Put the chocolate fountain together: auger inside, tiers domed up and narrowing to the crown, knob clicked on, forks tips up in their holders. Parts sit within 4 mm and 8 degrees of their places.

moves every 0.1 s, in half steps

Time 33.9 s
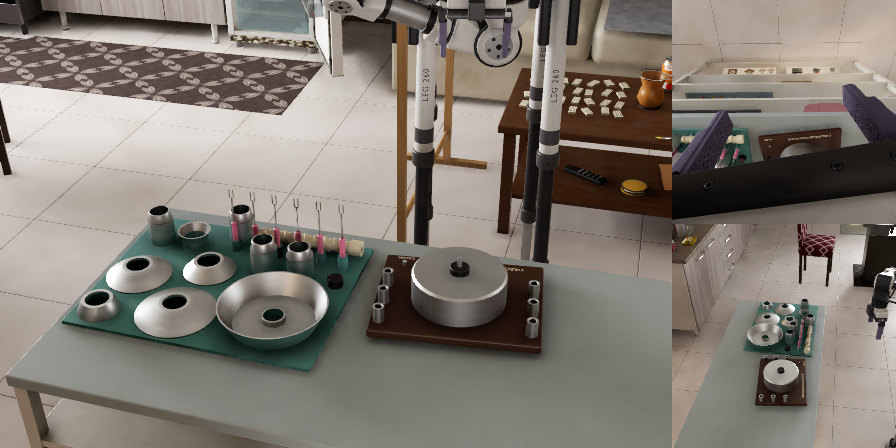C532 R565673688500600500599500489110e502653739

hold
R500494500
R500480500e500482500
R500466500e500466500
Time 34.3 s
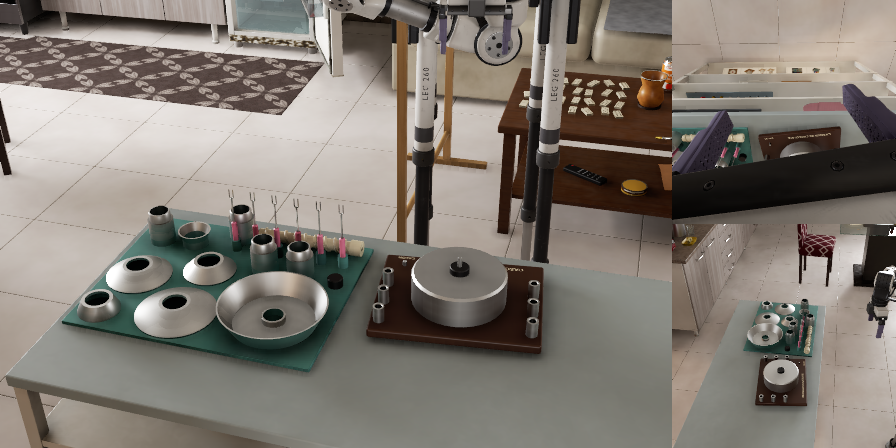C532 R565670687500600500599500489110e502652739

R500458500e500458500
R500464500e499462501
R500478500e499476499
Re497492503
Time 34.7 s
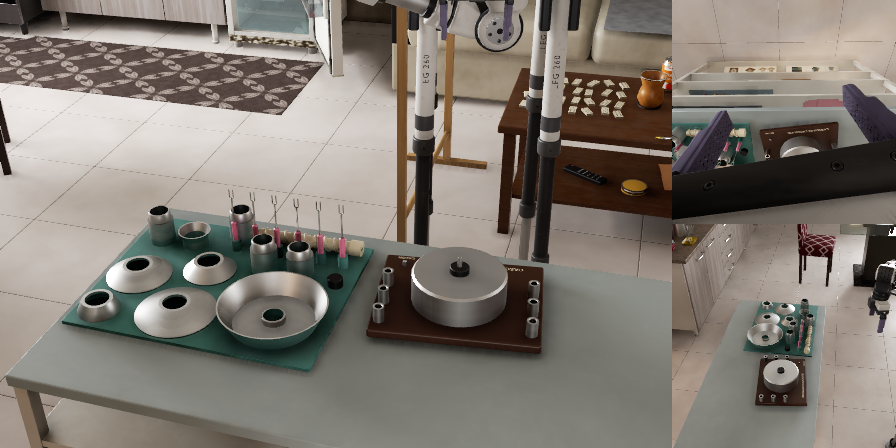C532 R565664688500600500599500489110e502644739

hold
hold
hold
hold
B502498499
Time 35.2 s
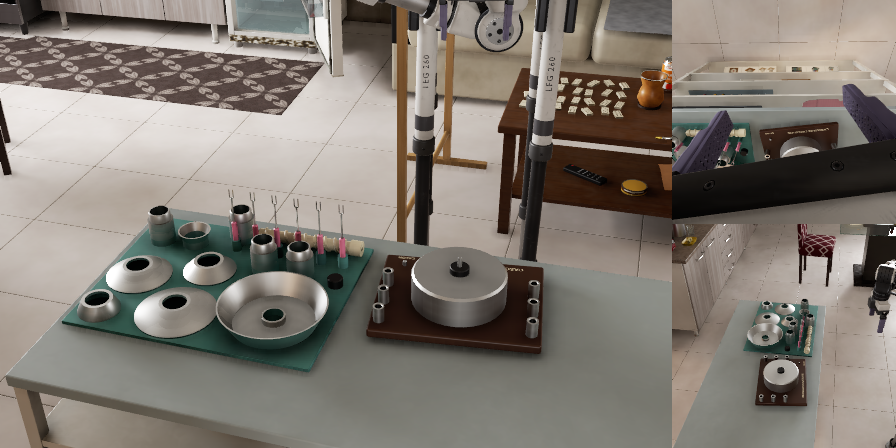C532 R565664688500600500599500489110e502644739

B507494497
B515488494
B522481490
B529475487
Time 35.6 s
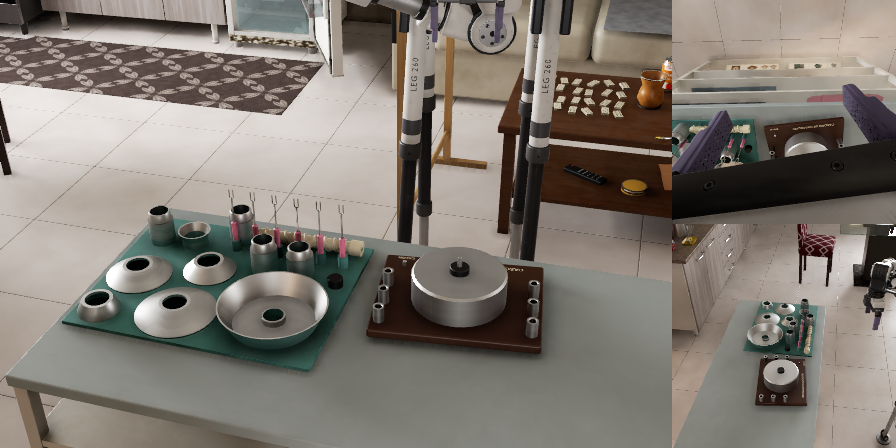C532 R559664683500600500599500488110e496644736

B535469484
B540465482
B544461480
B547459478
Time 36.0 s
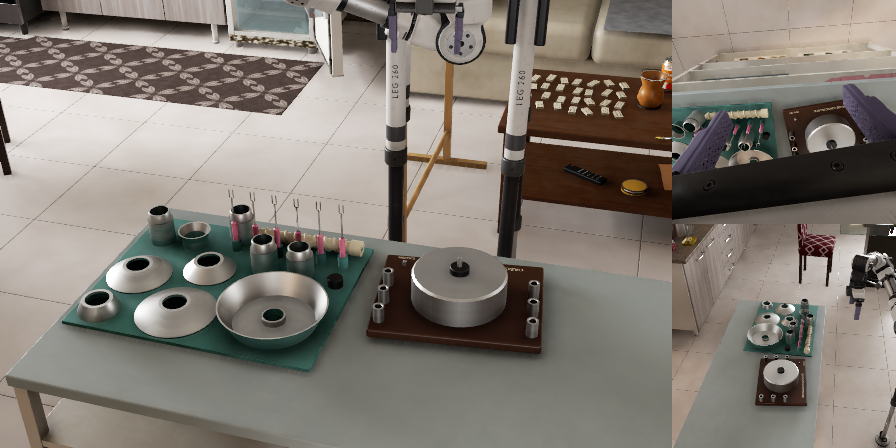C532 R536664671500600500598500483110e476644727

B549457477
B549456477
B549456478
B548457478
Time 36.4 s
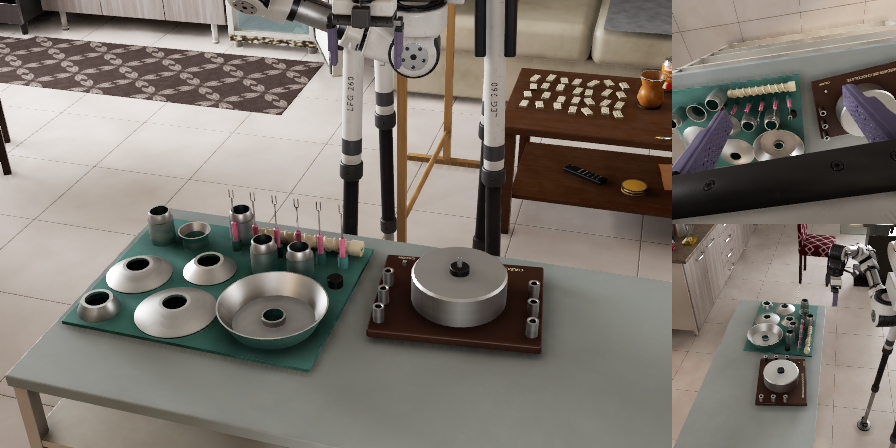C532 R510664658500600500597500477110e451644716

B546460479
B542463480
B538467483
B533471485
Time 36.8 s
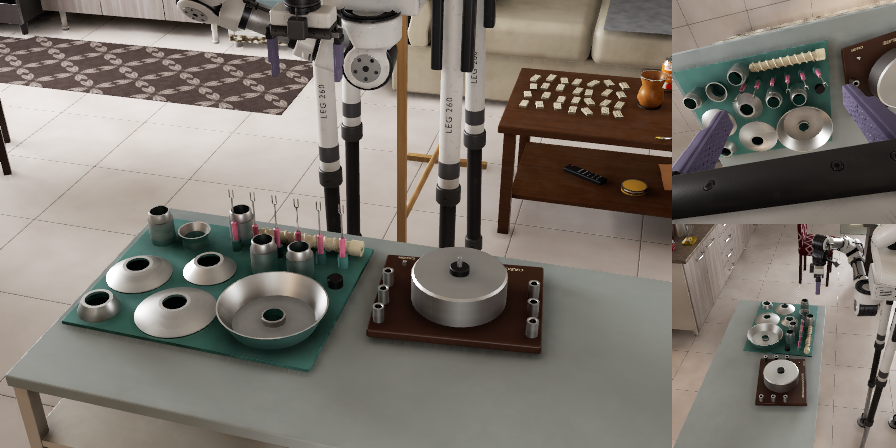C532 R480664645500600500596500470110e428644708

B527477488
B519483491
B512490494
B505496497
